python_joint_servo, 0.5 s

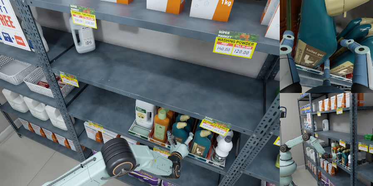R joints 42 56 85 -53 -53 119, 651 -396 108, 97 -4 -26, -4 -100 1, 109, tips 0 -94 141, 42 26 147, -37 24 147. Torso joints 313. Base. Camera -36 -436 1071, 66 30 -69, 41 -91 0
arm.servo_j([0.736, 0.986, 1.491, -0.917, -0.924, 2.084])
arm.gripper.move(0.109)
arm.move_thumb(0.000, -0.094, 0.141)
arm.move_index(0.042, 0.026, 0.147)
arm.move_middle(-0.037, 0.024, 0.147)
torso.move(0.313)
base.move(0.000, 0.000, 0.000)

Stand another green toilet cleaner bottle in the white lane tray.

arm.servo_j([0.742, 0.993, 1.478, -0.925, -0.924, 2.092])
arm.move_index(0.041, 0.026, 0.147)
arm.move_middle(-0.037, 0.024, 0.146)
